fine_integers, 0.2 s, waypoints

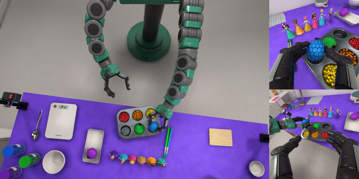R 841 -248 990, 72 41 -56, 35 -91 -21, 70, tips 0 -44 145, 12 43 147, -12 43 147. L 1020 -59 848, 72 -43 -54, -58 -81 -13, 37, tips 0 32 146, 12 -20 146, -12 -24 147. Camera 1014 -174 1777, -22 0 -97, 0 100 0
84100,-24790,98966,-24790,-3212,-12294,6977,0,-4400,14545,1152,4275,14670,-1152,4297,14661,102014,-5915,84761,24535,-8876,13987,3656,0,3162,14574,1152,-2005,14618,-1152,-2403,14733

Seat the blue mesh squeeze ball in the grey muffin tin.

84095,-24767,98957,-24790,-3212,-12283,6950,0,-4457,14544,1152,4268,14677,-1152,4275,14663,102215,-5817,83761,24521,-8896,13999,2171,0,2528,14471,1151,-1806,14587,-1151,-1740,14557
